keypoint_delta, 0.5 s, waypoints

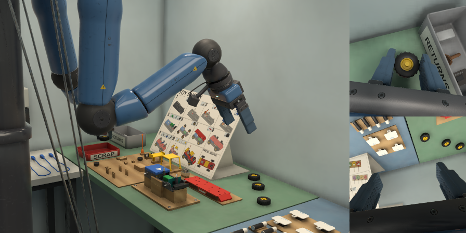R 185 301 1233, 45 86 22, -45 1 89, 94. L -299 551 1977, -5 72 69, 99 -4 11, 43. Base. Camera 595, 1 23 97, 100 -2 0

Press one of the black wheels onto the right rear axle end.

R500499500501500500501500500 L539442421523496492561536464 B500500500
